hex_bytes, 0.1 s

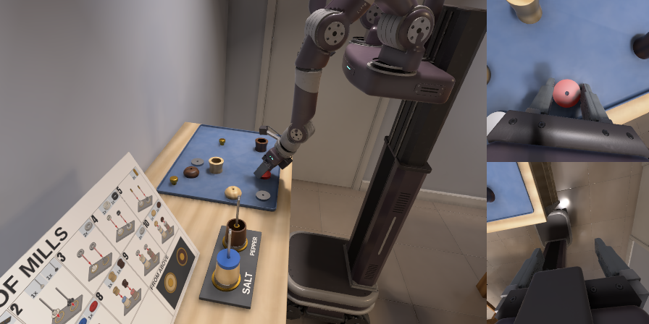R 286 367 1286, 0 100 0, 16 0 99, 94. L 112 568 878, -39 87 31, 62 0 78, 47. Base. Camera 1431, 4 52 85, 100 -8 0

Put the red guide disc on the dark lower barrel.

80080080080080080000081B7C179B80080080099F800800800
